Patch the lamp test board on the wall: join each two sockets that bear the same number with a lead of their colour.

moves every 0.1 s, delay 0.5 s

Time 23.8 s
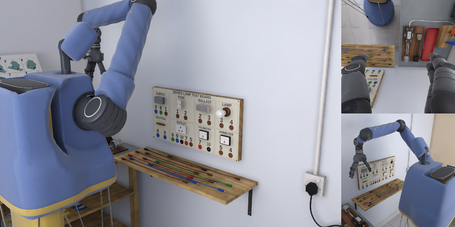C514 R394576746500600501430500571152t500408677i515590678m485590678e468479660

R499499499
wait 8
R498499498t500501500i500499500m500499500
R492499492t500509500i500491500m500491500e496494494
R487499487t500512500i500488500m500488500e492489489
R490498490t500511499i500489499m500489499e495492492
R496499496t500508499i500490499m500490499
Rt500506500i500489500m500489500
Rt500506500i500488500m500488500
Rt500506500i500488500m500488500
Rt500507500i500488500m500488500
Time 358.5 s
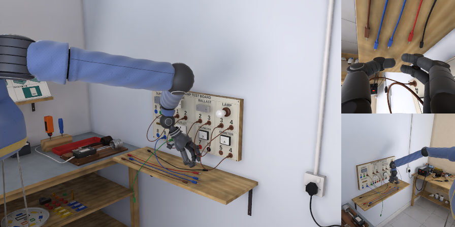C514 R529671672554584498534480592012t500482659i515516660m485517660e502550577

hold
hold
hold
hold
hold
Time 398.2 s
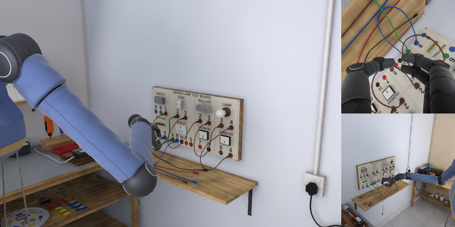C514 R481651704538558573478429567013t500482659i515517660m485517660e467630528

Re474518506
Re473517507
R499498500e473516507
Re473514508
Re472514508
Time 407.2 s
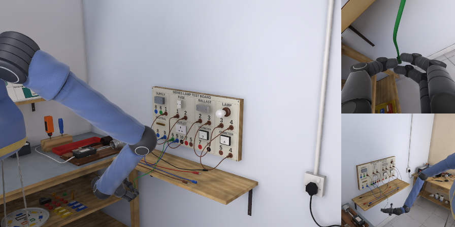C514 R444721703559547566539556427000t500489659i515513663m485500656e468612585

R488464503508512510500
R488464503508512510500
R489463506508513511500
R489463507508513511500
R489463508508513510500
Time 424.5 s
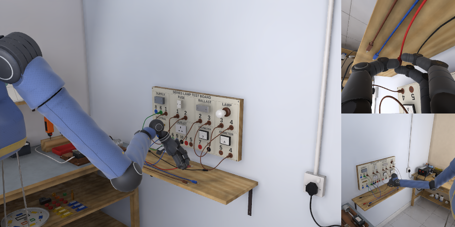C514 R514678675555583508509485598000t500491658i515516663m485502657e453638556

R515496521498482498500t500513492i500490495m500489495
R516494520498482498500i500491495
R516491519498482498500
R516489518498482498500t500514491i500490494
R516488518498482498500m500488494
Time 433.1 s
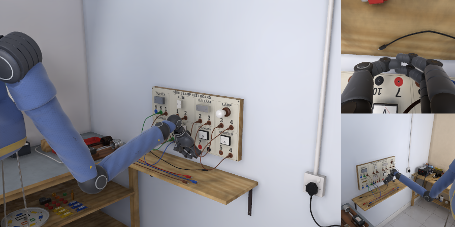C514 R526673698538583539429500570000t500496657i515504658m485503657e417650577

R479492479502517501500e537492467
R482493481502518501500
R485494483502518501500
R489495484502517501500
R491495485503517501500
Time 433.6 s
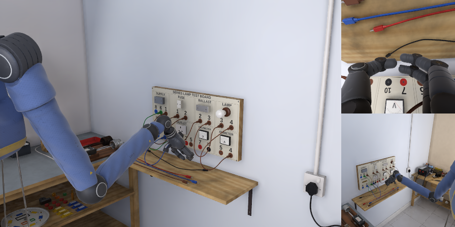C514 R517671688546582533445497584008t500484659i515515660m485514659e420654561

R492495486503517502500
R494495487502517502500
R496495488502518502500
R499496490502518501500
R500497492502517501500
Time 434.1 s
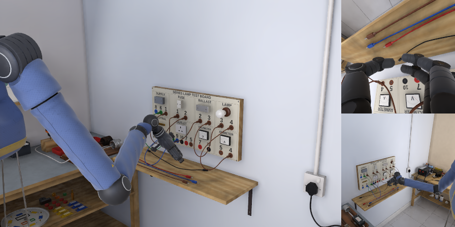C514 R508669677554581520475492597014t500481659i515517660m485517660e446644545

R502496495502517502500e515482516
R504497497503518502500
R506499498503518501500
R507500499502517501500
R508501501502517501500
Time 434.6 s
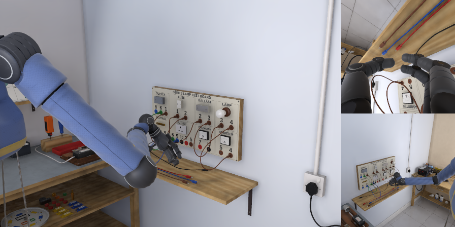C514 R505669669558581506508487599014t500481659i515517660m485517660e469626544

R509502502502517501500
R511503504503517501500
R511502505503516500500
R506500503502510500500
hold
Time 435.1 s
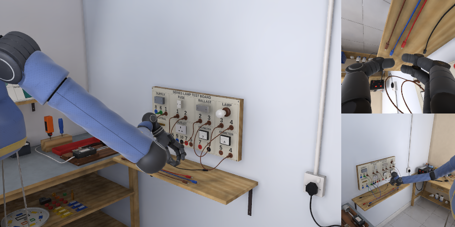C514 R509669667556582491540482590014t500481659i515517660m485517660e477617552

hold
hold
R502512502499496500500
R504526506498492500500
R504532507498490500500
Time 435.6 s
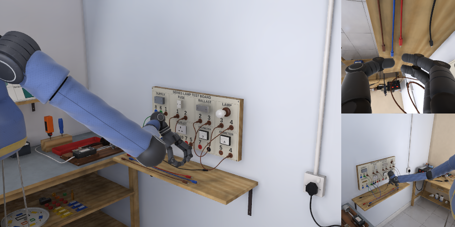C514 R514671669550584479564480574014t500481659i515517660m485517660e476615561

R504530507499490500500
R503524504
R502516502
R500509501500499499500
R499505500
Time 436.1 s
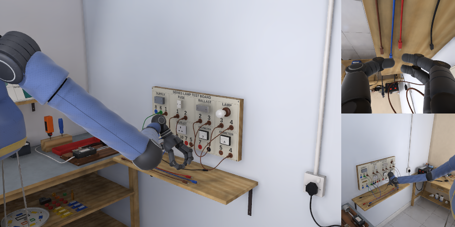C514 R515677671551584481560481577014t500481659i515517660m485517660e471620562

hold
hold
hold
hold
hold
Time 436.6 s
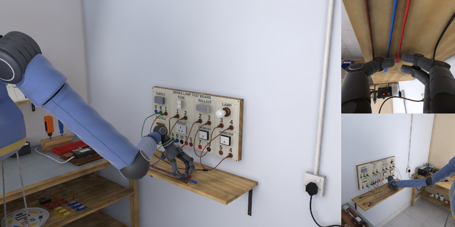C514 R518689673552584484554482583014t500481659i515517660m485517660e460630564

Rt500501499i500501500
hold
hold
hold
Ri500500501
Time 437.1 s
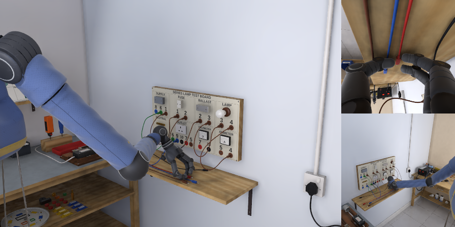C514 R518690673552584484553482583014t500481659i515517660m485517660e459630564

hold
R498499500
R498500500
R498501500
hold
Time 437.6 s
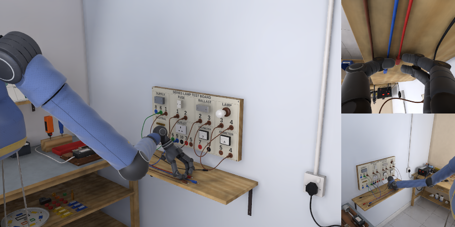C514 R518690673552584485553482583013t500481658i515518660m485517660e459630564

Ri500501501
Rt500500501
hold
Rt500499501
Rt500501500m500499500
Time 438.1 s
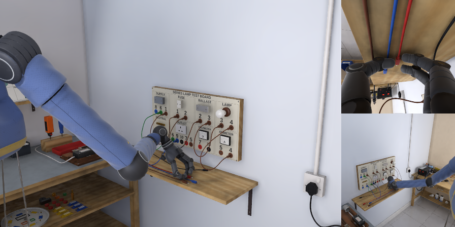C514 R517690674552584485553482583013t500481658i515517660m485517660e459631564

Rt500505500i500496501m500495500
hold
Rt500505500i500496501m500495500
Rt500504500i500495500m500495500
Rt500504500i500495500m500495500
Rt500504500i500495500m500495500
R498501498t500499500i500499500m500495500
Rm500495500
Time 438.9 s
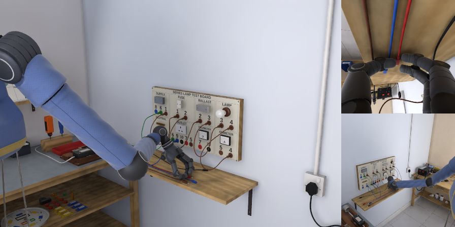C514 R517690674552584485553482583009t500484659i515516660m485515660e459631564

Rt500503497i500497498m500499498
Rt500509495i500493497m500496496
Rt500513492i500489495m500493494
Rt500513492i500488495
hold
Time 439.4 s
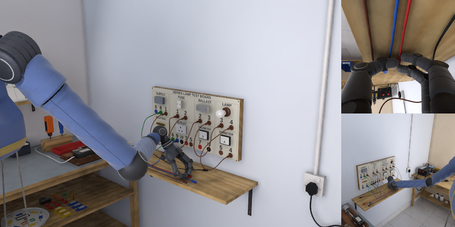C514 R517690674552584485553481583000t500489660i515515661m485507660e459631564

hold
R498497499
R497492498
R495484495
R492475492t500508495i500488494m500497499
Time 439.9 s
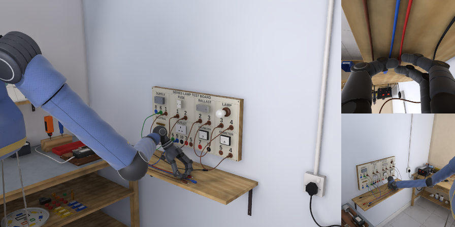C514 R517690674552584485553482583000t500490659i515516660m485502657e459631564

R493478492t500506497i500489495m500499500
R496489496t500508495m500498499
Rt500507495i500490495m500498499
Rt500505497i500492496m500499500
hold
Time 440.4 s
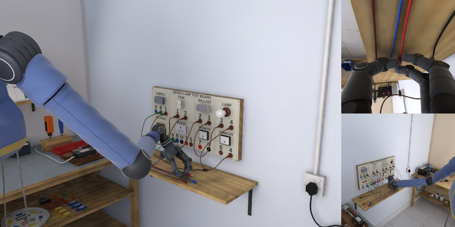C514 R516686672553584485553482583000t500491658i515517661m485502657e462629562

hold
R500494498499492500500t500506496i500491495m500498499
R500490498498485499500t500508495i500490495m500497499
R500490498498483499500t500509494i500489494m500496498
R501492500498482499500t500508495i500490495m500497499
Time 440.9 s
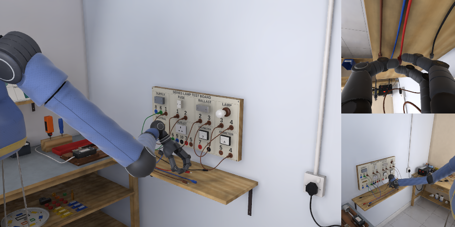C514 R515682671552584485553482583000t500491658i515516662m485502658e466625560

R501495502498482499500t500509494i500489494m500497498
R500496502497483499500t500510493i500487493m500495497
R500496504497483498500t500512492i500486493m500494497
R500497507498482498500t500510493i500487493m500496497
R501498509498482499500t500508495i500488494m500497499
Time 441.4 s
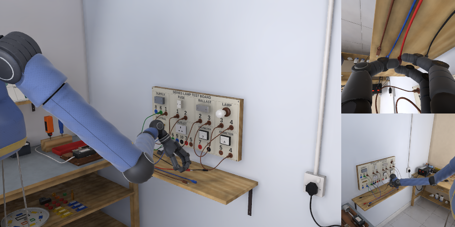C514 R516679671555583494534484593000t500491658i515516662m485502658e465629554

R501498510498483498500t500510494i500487493m500496498e461524505
R501497512498483498500t500512492i500485492m500494497e462522508
R502496515498482498500t500514491i500484491m500493496
R504496517498482498500t500515490i500482490m500492495
R505496519498483499500t500517488i500480489m500490494
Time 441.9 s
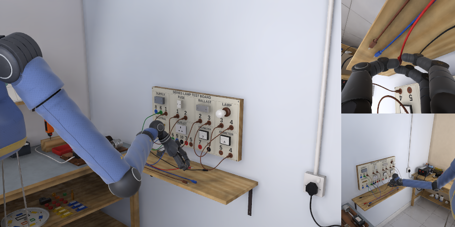C514 R517679674556583509501489599000t500491658i515517662m485501657e453640547

R507494520498483499500
R508493521498482498500
R509492520498482498500i500479487
R510491519498483499500
R511489518499483499500
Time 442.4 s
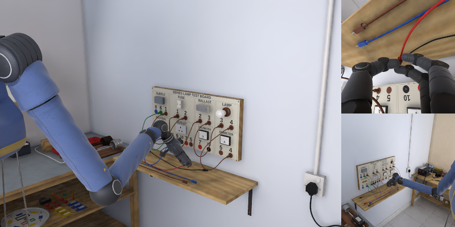C514 R519678683552582523467494594000t500492658i515517663m485501657e434650552

R511489517499484499500
R506492510499490499500
hold
R499497499t500514490i500480488m500491495
Rt500511493i500483490m500494497
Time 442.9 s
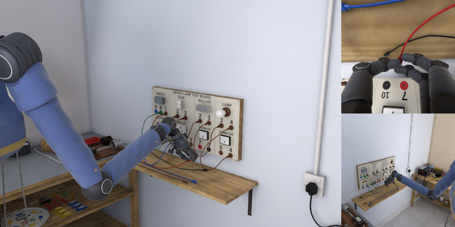C514 R524675695543583535438499578000t500493657i515517663m485501657e423651565

Rt500508495i500486492m500496498
R500495501500499500500t500507496i500487493m500497499
R506479506497497501500
R511465511494495502500
R511472511495496502500t500509494i500486492m500495498
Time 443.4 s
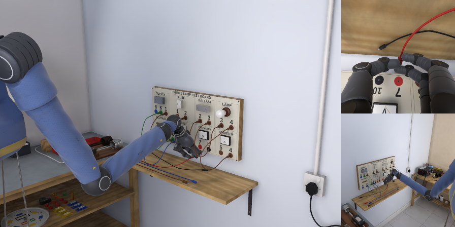C514 R526673699539583540429500570000t500493657i515517663m485501657e421650573

R508489509t500508495i500487492m500496498
R505497506
R503497504t500510493i500485491m500494497
R502497502t500512492i500484490m500493496
R502497502t500513491i500482489m500492495
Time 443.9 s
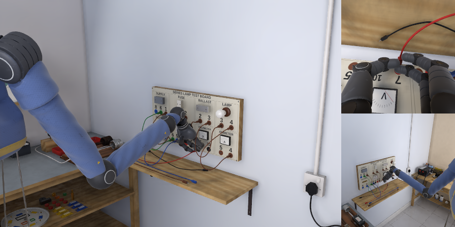C514 R530664702536586537425503566000t500492658i515517663m485502658e425646579

Rt500515489i500480488m500491494
Rt500516488i500479487m500490493
Rm500490494
hold
R500498500t500517487i500478486m500489493
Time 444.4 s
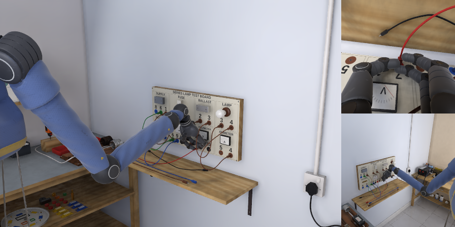C514 R533663705535586537425503566000t500493658i515517663m485501658e429642583

R502498502t500518487i500477486m500488493
R504498504
R505497505500500499500
R506497506
R506497506
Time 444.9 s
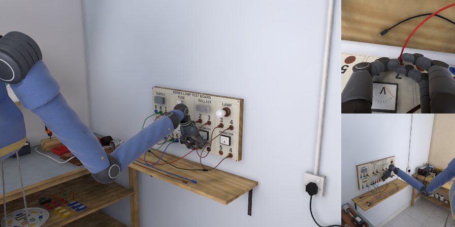C514 R533663705535586537425503566000t500493658i515517663m485501657e429642584

R505497505
R506498505
hold
hold
R502498502t500515490i500479488m500491495
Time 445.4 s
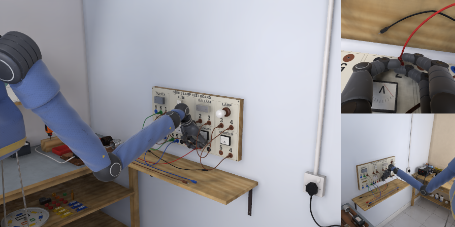C514 R534663707535586536424503565000t500494657i515517664m485500657e430641585

R499497499t500503496i500488491m500503499
R498496498t500490501i500499496m500515503
R497494497t500485502i500503497m500519503
R494488494t500484503i500504498
R491483492t500492501i500504498
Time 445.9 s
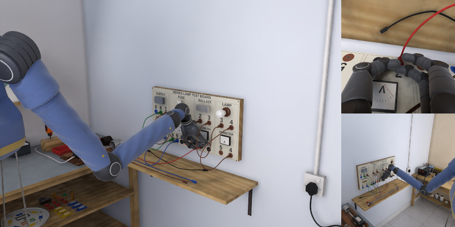C514 R534662707535586536424503565000t500494657i515517664m485500657e430640585

R487482487t500498500i500502499
R483483482
R475486473i500500501
R467489465
R463495462
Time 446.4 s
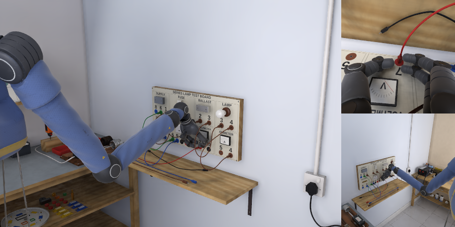C514 R533661706535586537425503566016t500480658i515519660m485517660e430642584

R465498461i500499500
R469502463
R474504468
R484504482
hold
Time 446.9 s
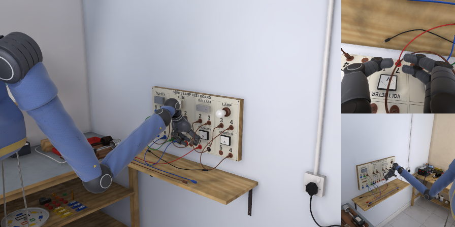C514 R520653691536586537425503566020t500478658i515521660m485520660e422649576

hold
R499499499
hold
hold
hold
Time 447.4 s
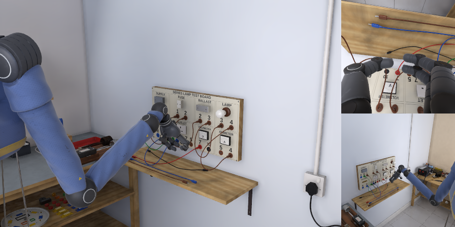C514 R507654676536586537425503566020t500478658i515520660m485520660e408657562

R499498500
hold
hold
hold
hold
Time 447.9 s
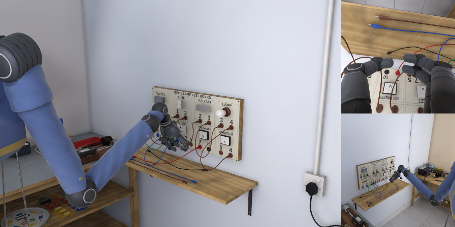C514 R508654676535586537425503566020t500478658i515520660m485520660e409657563

hold
hold
hold
hold
hold
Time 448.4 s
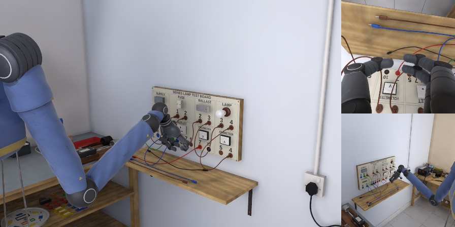C514 R508654676535586537425503566020t500478658i515520660m485520660e409657563

hold
R502509496503507500500
R507521494506514501500
R515528495507517501500
R522530499507517501500e516498484
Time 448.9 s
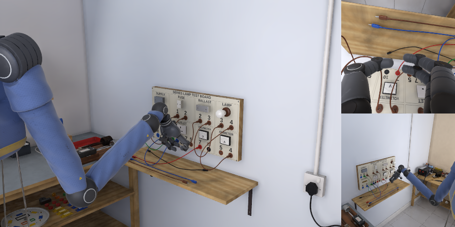C514 R508654676535586537425503566020t500478658i515520660m485520660e409657563

R527529505507517501500e515495496
R528525511507517501500e516493506
R529520515506517500500e519491512
R528515516507517500500e519490518
R522510515507517500500e516490518
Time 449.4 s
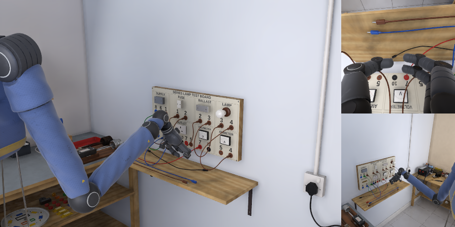C514 R513665674541584535440496580020t500478658i515520660m485520660e413658553

R515505512506515500500e513491517
R507500506504510500500e507494511
R501498502e502497506
Re500499503
hold
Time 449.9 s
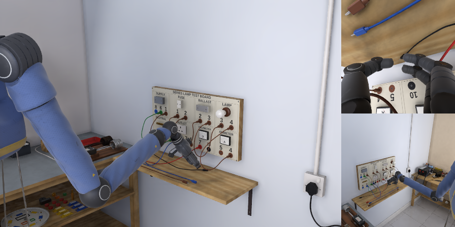C514 R529678681550581530469484594020t500478658i515520660m485520660e423654556

R500499501500501500500
R505505508502505501500t500503499i500497499m500498499
R511511515505510502500t500502500i500498500m500498500
R513513519506513502500t500504499i500497499m500496499
R512513518505513502500t500501501i500500501m500500501
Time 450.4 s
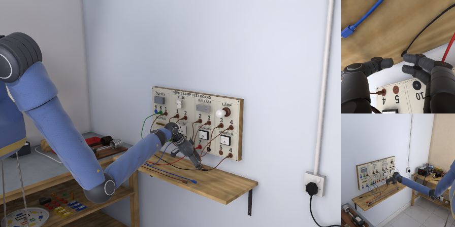C514 R533679684553580528481480596020t500478658i515520660m485520660e427651560

R509512512503508501500t500503499i500497499m500498499
R506511506t500499501i500501501m500501501
R502508501
R499504500
hold
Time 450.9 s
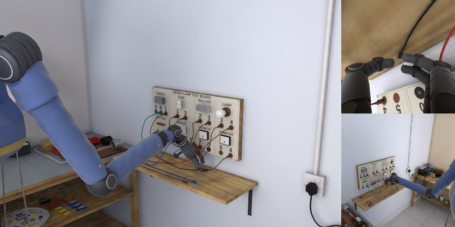C514 R538684691555580525496473596014t500481658i515518659m485517659e427649568

R499499500i500501500
hold
hold
R499498500
R500497501
